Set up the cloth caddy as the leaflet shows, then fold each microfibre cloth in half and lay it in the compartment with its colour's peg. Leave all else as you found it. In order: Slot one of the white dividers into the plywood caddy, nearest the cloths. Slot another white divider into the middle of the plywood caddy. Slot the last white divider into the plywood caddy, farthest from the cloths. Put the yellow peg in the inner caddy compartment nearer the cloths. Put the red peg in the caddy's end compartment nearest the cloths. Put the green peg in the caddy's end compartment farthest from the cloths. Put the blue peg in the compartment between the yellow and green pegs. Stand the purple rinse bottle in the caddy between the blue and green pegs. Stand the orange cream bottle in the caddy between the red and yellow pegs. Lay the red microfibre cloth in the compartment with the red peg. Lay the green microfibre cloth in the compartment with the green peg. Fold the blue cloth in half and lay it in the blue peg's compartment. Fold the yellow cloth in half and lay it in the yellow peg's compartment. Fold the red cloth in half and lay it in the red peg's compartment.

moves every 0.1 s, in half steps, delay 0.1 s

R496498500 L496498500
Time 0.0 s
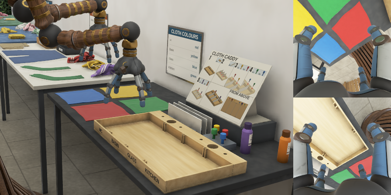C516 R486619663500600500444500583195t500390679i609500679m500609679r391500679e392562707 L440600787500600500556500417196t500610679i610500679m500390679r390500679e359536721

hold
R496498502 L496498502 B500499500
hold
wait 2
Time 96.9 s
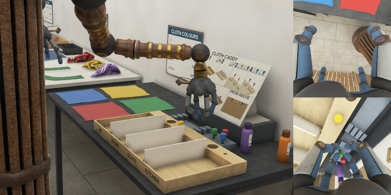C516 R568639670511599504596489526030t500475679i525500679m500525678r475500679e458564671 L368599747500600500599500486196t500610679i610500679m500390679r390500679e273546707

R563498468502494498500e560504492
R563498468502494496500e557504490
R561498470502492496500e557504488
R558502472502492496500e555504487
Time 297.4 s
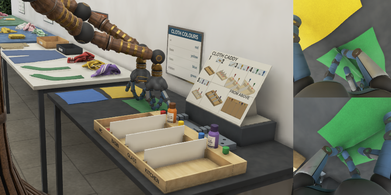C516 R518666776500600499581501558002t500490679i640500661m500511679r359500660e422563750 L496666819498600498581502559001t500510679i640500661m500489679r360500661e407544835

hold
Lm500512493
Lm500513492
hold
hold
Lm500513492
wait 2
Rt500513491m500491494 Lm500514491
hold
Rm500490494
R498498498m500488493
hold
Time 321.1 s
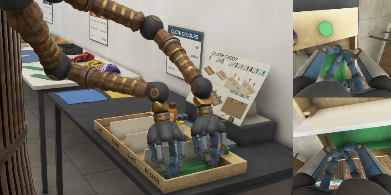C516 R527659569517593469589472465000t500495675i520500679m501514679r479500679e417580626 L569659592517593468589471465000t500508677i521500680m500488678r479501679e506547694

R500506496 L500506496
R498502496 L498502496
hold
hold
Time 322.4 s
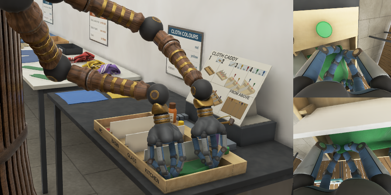C516 R527661569518593468589471465020t500478677i522500679m500517679r480500679e416581625 L569661592518593467589471465000t500508677i521500680m500488678r479501679e506548693

hold
Rt500499500 Lt500509502m500493501r499499500
hold
hold
Lm500493500
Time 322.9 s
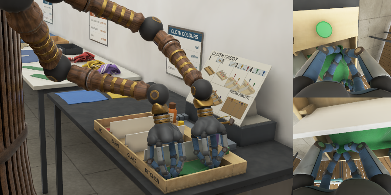C516 R527661569518593468589471465025t500473679i522500679m500517679r480500679e416581625 L569661592518593467589471465011t500515678i521500679m500484678r479500679e506548693

Lm500493500
Lm500492500
Lm500493501
hold
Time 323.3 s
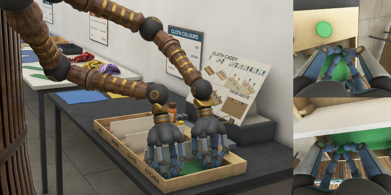C516 R527661569518593468589471465025t500473679i522500679m500517679r480500679e416581625 L569661592518593467589471465021t500517679i520500679m500476678r478500679e506548693

hold
hold
R498498498498500500500
L498496498498498498500
R500494498 L498492498
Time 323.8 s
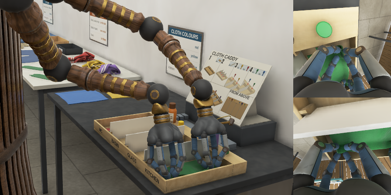C516 R527660569518593467589471466025t500473679i522500679m500517679r480500679e416581625 L569661591518593467589471465024t500517679i520500679m500473679r478500679e506548693

R500490498 L498488498500500500500
R498488498 L498486496
R498488496 L498486496
R500488496 L498488496
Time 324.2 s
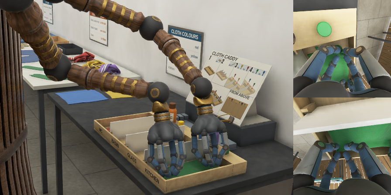C516 R527659569518593467589471466025t500473679i522500679m500517679r480500679e417581625 L569658591518593467589470466024t500517679i520500679m500473679r478500679e506548694

R500488496 L500488496502500500500
R498488496 L500488498
R500488496 L498486498
R500488498 L498486498e506490495
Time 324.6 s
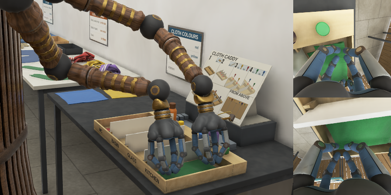C516 R528656568518593467589471466025t500473679i522500679m500517679r480500679e417580626 L569656591518593467589471465024t500517679i520500679m500473679r478500679e507546694

R498486498502500500500 L500488496
R498486496 L498488496
R500488496 L498488496
R500488498 L498486496
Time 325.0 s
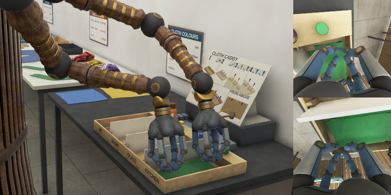C516 R528653568518593468589471465025t500473679i522500679m500517679r480500679e417579626 L570654591518593468589471466024t500517679i520500679m500473679r478500679e507544694

R500488498 L498488496502500502500
R498488496 L500488498
R498490496 L500486498
R500490498 L498488498
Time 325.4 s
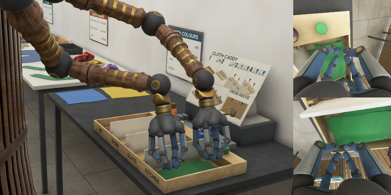C516 R528651568518593468589471465025t500473679i522500679m500517679r480500679e418578627 L570651591517593468589472465024t500517679i520500679m500473679r478500679e508542694

R500492498 L498492498
R498496496
hold
hold
R498490498504500502500 L496490498502500500500
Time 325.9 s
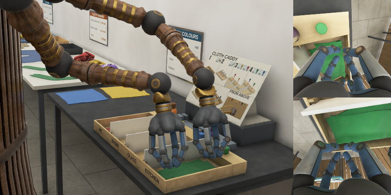C516 R528650567518593468589471465025t500473679i522500679m500517679r480500679e418578627 L570650591517593468589472465024t500517679i520500679m500473679r478500679e508542694

R496480498506498503500 L496478498504498502500
R494462499509498505500 L494462499506498503500
R492448499511498505500 L490448499511498505500e515458490
R492436499513498507500 L486434501513498507500e519450486
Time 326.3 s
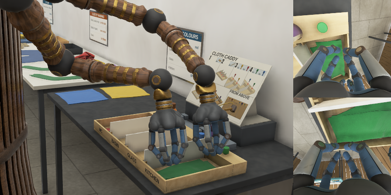C516 R528645568516595472590475465025t500473679i522500679m500517679r480500679e420576629 L569646591516594471590474465024t500517679i520500679m500473679r478500679e509539694

R488434497513496507500 L480432506513496509500e517448488
R483442496513492507500 L470442517513492507500
R477456494513488507500e525476512 L455456529513488507500
R476470496511484505500 L445470535513484505500
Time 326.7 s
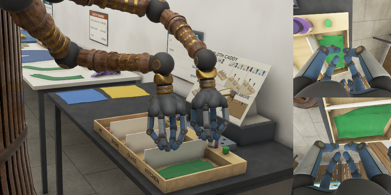C516 R525632568512598482593482467025t500473679i522500679m500517679r480500679e426569633 L565632593513597480592481467024t500517679i520500679m500473679r478500679e512526694

R474482497508484503500 L441480538511482505500
R476490498506482503500 L437490538509482505500
R478494498507482505500 L435494538507482505500e491486529
R478496498507482505500 L433496537507482505500
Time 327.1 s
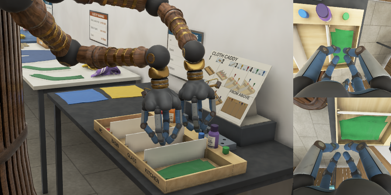C516 R520627568511599490597487478025t500473679i522500679m500517679r480500679e426568634 L552627602512599489597486478024t500517679i520500679m500473679r478500679e511521701

R480496500507482505500 L431496537507482505500
R482496504505482506500 L431496535507480507500
R482494506505482506500 L431494533505480508500
R482494506505480506500 L431494531505482508500e488496525
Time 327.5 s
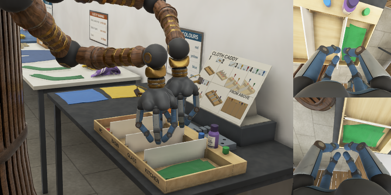C516 R516627569508600495599492492025t500473679i522500679m500517679r480500679e426569633 L538626611509599495599490492024t500517679i520500679m500473679r478500679e508519709

R485494508505480506500 L428496529505482508500e490498519
R485494512503482506500e508494501 L428496525505482508500e488500523
R485496513503482508500e509478511 L430496523503482508500e486504525
R487496513503484506500e512472515 L436496522501484508500
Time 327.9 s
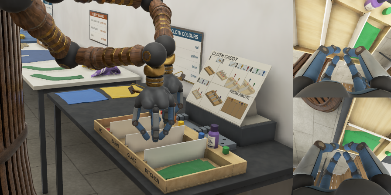C516 R513625571505600499600495505025t500473679i522500679m500517679r480500679e426569633 L524626617506600498600494505024t500517679i520500679m500473679r478500679e505518715

R489496511501486506500e509476513 L445496517501486508500
R493496509500490504500e507486507 L461496510503490506500
R494496503500496502500 L476498502502494502500
L488500499
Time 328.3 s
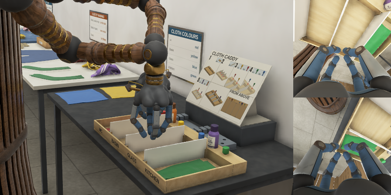C516 R510625574500600500599500517025t500473679i522500679m500517679r480500679e427564635 L511625622501600499599499517024t500517679i520500679m500473679r478500679e502519720

R498500498500498500500 L494498499500500502500
hold
hold
Rt500490500i506500500m500506500r494500500
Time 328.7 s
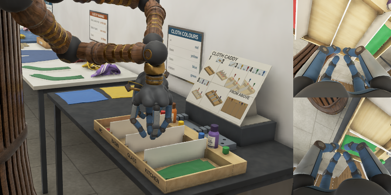C516 R510625574500600500598500519025t500473679i522500679m500517679r480500679e426564635 L509625623500600500598500518024t500517679i520500679m500473679r478500679e502519720

R498498498
Ri513500505r488500504
Ri513500504m500506500r487500505
Ri513500504m500506500r487500504
